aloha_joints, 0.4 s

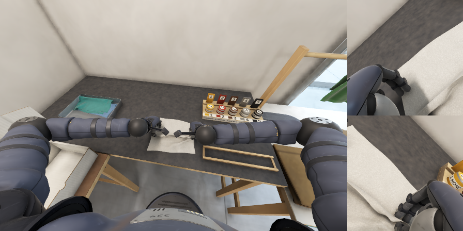R joints 73 34 -104 121 -154 79 -84, 460 -68 876, 2 1 -100, 100 6 2, 3, tips 16 34 124, 24 52 125, 6 52 126, -10 40 65, -21 39 58. L joints 65 48 -94 124 23 -70 81, 474 133 881, 5 -1 -100, -99 13 -6, 44, tips 15 -17 125, 23 -76 125, 6 -76 125, -10 -41 66, -22 -39 59. Torso joints 729. Base. Head 5 50. Camera 127 7 1436, 64 6 -77, 9 -100 0
[1.128, 0.841, -1.635, 2.156, 0.403, -1.230, 1.411, 0.46, 0.015, -0.017, 0.125, 0.023, -0.076, 0.125, 0.006, -0.076, 0.125, -0.010, -0.041, 0.066, -0.022, -0.039, 0.059, 1.278, 0.589, -1.819, 2.109, -2.683, 1.379, -1.461, 0.03, 0.016, 0.034, 0.124, 0.024, 0.052, 0.125, 0.006, 0.052, 0.126, -0.010, 0.040, 0.065, -0.021, 0.039, 0.058, 0.729, 0.000, 0.000, 0.000, 0.086, 0.871]

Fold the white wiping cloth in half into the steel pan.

[1.124, 0.840, -1.636, 2.152, 0.398, -1.226, 1.412, 0.46, 0.015, -0.018, 0.124, 0.023, -0.076, 0.125, 0.006, -0.076, 0.125, -0.010, -0.041, 0.066, -0.022, -0.039, 0.059, 1.276, 0.589, -1.821, 2.108, -2.685, 1.378, -1.460, 0.03, 0.015, 0.033, 0.125, 0.024, 0.052, 0.125, 0.006, 0.052, 0.125, -0.010, 0.040, 0.065, -0.021, 0.040, 0.058, 0.729, 0.000, 0.000, 0.000, 0.088, 0.872]
